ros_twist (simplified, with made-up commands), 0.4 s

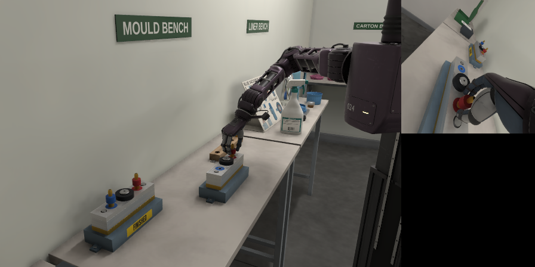R 366 -326 121, 1 -3 -100, 90 44 -1, 31, tips 13 18 104, 20 61 106, 5 61 105, -8 34 53, -18 33 48. Base. Camera 703 755 559, -19 -93 -32, -98 19 0

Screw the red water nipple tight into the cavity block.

twist: {linear: {x: 0.002, y: -0.001, z: -0.002}, angular: {x: 0.00, y: 0.00, z: 1.17}}
gripper: {position: 0.031}
thumb: {thumb_x: 0.000, thumb_y: 0.000, thumb_z: 0.000}
index: {index_x: 0.000, index_y: 0.000, index_z: 0.000}
middle: {middle_x: 0.000, middle_y: 0.000, middle_z: 0.000}
ring: {ring_x: 0.000, ring_y: 0.000, ring_z: 0.002}
little: {little_x: -0.001, little_y: 0.000, little_z: 0.002}
cmd_vel: {linear: {x: 0.000, y: 0.000}, angular: {z: 0.000}}
